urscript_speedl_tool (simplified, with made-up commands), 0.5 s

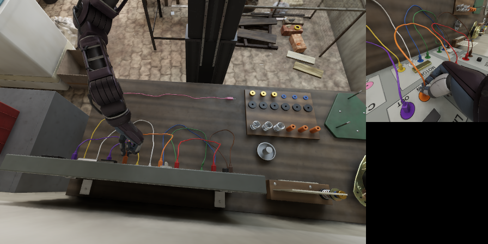R -188 521 101, -40 58 -71, 86 50 -7, 0, tips 14 33 104, 15 45 106, 5 37 60, -8 34 53, -18 32 48. Base. Camera 739, -2 93 36, 100 3 0

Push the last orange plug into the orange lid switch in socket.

speedl(in_tool([-0.010, 0.000, 0.008, 0.00, 0.00, 0.00]), a=5)
rq_move(255)
set_thumb([0.000, 0.000, 0.000])
set_index([0.000, 0.000, 0.000])
set_middle([0.000, 0.000, -0.010])
set_ring([0.000, 0.000, -0.006])
set_little([0.001, 0.000, -0.005])
set_base([0.000, 0.000, 0.000])
